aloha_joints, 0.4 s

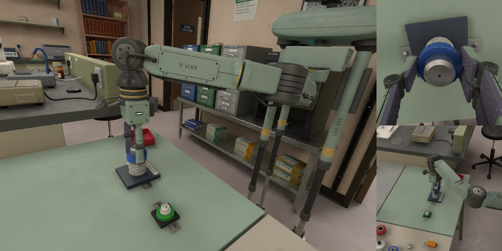R joints -10 101 89 59 81 97 -33, 839 -223 76, 0 0 -100, -29 -96 0, 52. Torso joints 589. Camera 1072 174 333, -69 -63 -36, -69 72 6
[-0.174, 1.760, 1.550, 1.030, 1.422, 1.685, -0.576, 0.43, 0.589]

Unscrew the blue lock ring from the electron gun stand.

[-0.174, 1.783, 1.590, 1.034, 1.381, 1.665, -1.550, 0.36, 0.589]
